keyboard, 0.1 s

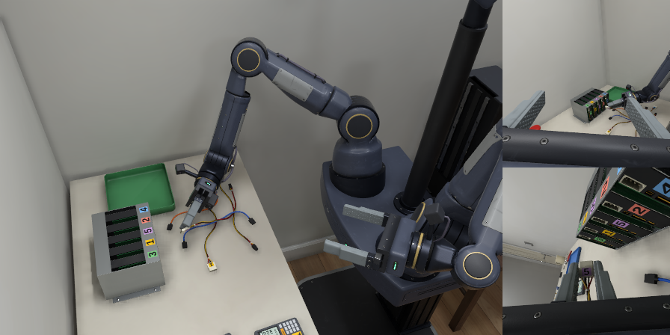R -168 966 794, -34 15 -93, -35 90 27, 20. L 163 663 537, -90 7 42, 43 23 87, 110. Camera 1845, 0 69 72, 100 0 0

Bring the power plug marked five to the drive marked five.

R> a6 f1 s1 k2 e3 l2 x10
